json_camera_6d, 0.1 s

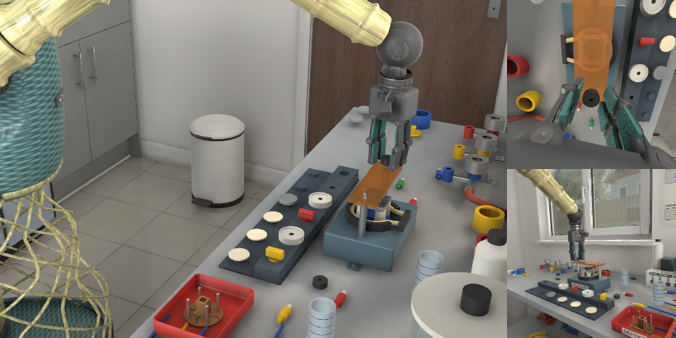R 273 -27 1376, -1 89 45, -76 -29 58, 36. Camera 747, 1 -90 -45
{"arm": {"position": [0.273, -0.027, 1.376], "rotation": [-0.650, 0.336, -0.682, -0.760, -0.294, 0.579], "gripper": 0.036}}

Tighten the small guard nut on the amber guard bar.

{"arm": {"position": [0.273, -0.027, 1.376], "rotation": [-0.242, 0.433, -0.868, -0.970, -0.115, 0.213], "gripper": 0.036}}
